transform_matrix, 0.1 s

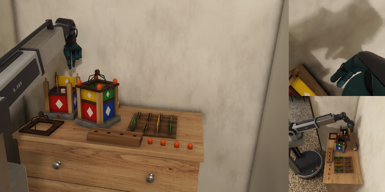R 803 -116 1186, 1 -2 -100, 100 -2 1, 25, tips 15 28 122, 24 68 123, 6 67 123, -8 31 78, -18 32 70. Base. Camera -541 -407 1492, 94 -6 -33, -5 -100 3
matrix: 0.016 1.000 0.006 0.803 1.000 -0.016 -0.015 -0.116 -0.015 0.006 -1.000 1.186; gripper: 0.025; thumb: 0.015 0.028 0.122; index: 0.024 0.068 0.123; middle: 0.006 0.067 0.123; ring: -0.008 0.031 0.078; little: -0.018 0.032 0.070
base: 0.000 0.000 0.000

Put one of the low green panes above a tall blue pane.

matrix: -0.105 0.994 0.033 0.799 0.994 0.106 -0.027 -0.171 -0.030 0.030 -0.999 1.182; thumb: 0.015 0.027 0.122; index: 0.024 0.067 0.123
